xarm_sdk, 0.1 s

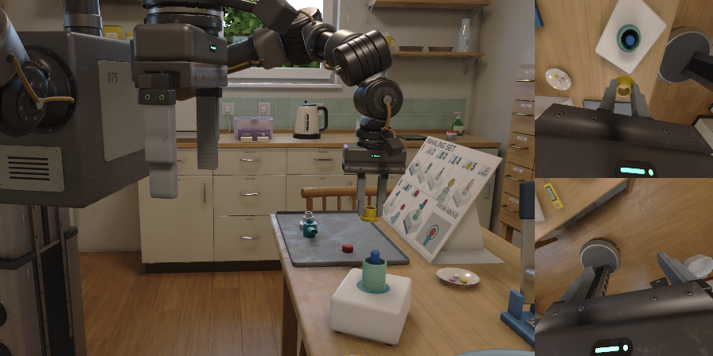R 389 -417 360, 0 0 -100, 0 -100 0, 110. L 585 55 199, -1 0 -100, -100 -10 1, 24. Base. Camera 525 -812 442, -16 96 -21, 99 16 1
right.set_servo_cartesian([388.6, -417.0, 360.0, -180.0, 0.0, 0.0])
right.set_gripper_position(850)
left.set_servo_cartesian([585.2, 55.3, 198.8, 179.7, 0.0, -84.5])
left.set_gripper_position(183)
base.move(0.0, 0.0, 0.0)

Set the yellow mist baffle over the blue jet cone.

right.set_servo_cartesian([388.3, -416.8, 360.3, -180.0, 0.0, 0.0])
left.set_servo_cartesian([592.3, 10.9, 192.9, 179.9, 0.2, -80.0])
left.set_gripper_position(0)
